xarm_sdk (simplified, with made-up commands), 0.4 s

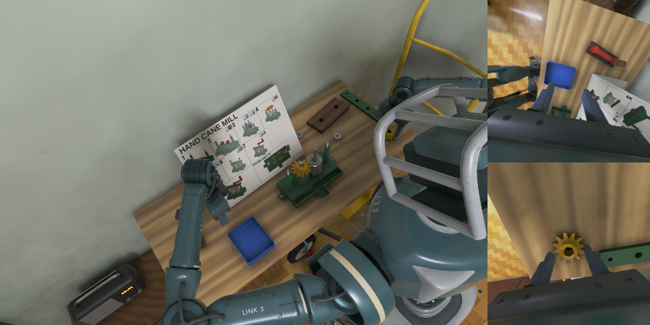R 388 -405 37, 0 0 -100, 100 4 0, 56. L 399 330 256, 0 0 -100, 100 3 0, 52. Base. Camera -23 404 1053, 53 -23 -82, -57 -81 -14
right.set_servo_cartesian([387.8, -405.5, 37.3, -179.8, 0.2, 92.2])
right.set_gripper_position(433)
left.set_servo_cartesian([398.6, 330.0, 256.1, -179.8, -0.2, 91.6])
left.set_gripper_position(402)
base.move(0.0, 0.0, 0.0)

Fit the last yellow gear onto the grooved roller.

right.set_servo_cartesian([387.4, -405.1, 24.9, -179.9, 0.2, 92.2])
left.set_servo_cartesian([398.6, 330.1, 256.1, -179.8, -0.2, 91.6])
